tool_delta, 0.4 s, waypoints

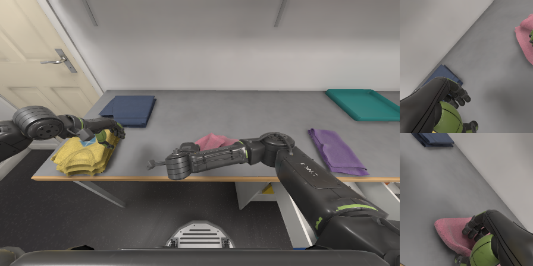R -45 522 302, 15 98 11, -1 -11 99, 38, tips 15 20 124, 21 73 125, 4 73 125, -12 74 121, -28 76 109. L -328 417 323, 1 100 1, -34 2 -94, 37, tips 15 -21 124, 21 -73 126, 4 -73 125, -13 -74 122, -28 -76 110. Base. Head 0 49. Camera 1354, 0 75 66, 100 0 0

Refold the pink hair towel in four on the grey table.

R500485492505507500499t500500500i500500500m500500500r500500500 L506497500500500500501t500500500i500500500m500500500r500499500l500500500 B500500500 E500500
